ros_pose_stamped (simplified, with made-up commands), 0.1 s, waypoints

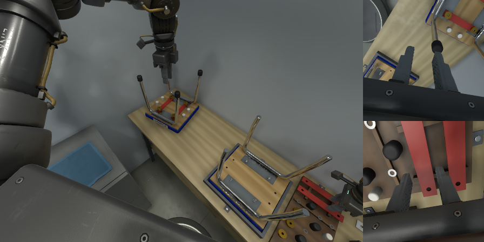R 446 -527 74, 0 0 -100, 88 -47 0, 37. L 601 249 410, 0 -1 -100, 100 -2 0, 29. Base. Camera 123 25 752, 61 21 -76, 32 -95 0
right_pose: {position: {x: 0.4457, y: -0.5269, z: 0.0736}, orientation: {x: -0.856, y: -0.517, z: -0.001, w: 0.001}}
right_gripper: {position: 0.0372}
left_pose: {position: {x: 0.6010, y: 0.2494, z: 0.4100}, orientation: {x: 0.713, y: 0.701, z: -0.002, w: 0.003}}
left_gripper: {position: 0.0293}
base: {forward: 0.0000, left: 0.0000, turn_left: 0.000}

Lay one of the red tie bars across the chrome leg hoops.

right_pose: {position: {x: 0.4437, y: -0.5277, z: 0.0441}, orientation: {x: -0.856, y: -0.517, z: -0.001, w: 0.001}}
left_pose: {position: {x: 0.6008, y: 0.2501, z: 0.4100}, orientation: {x: 0.713, y: 0.701, z: 0.004, w: 0.003}}
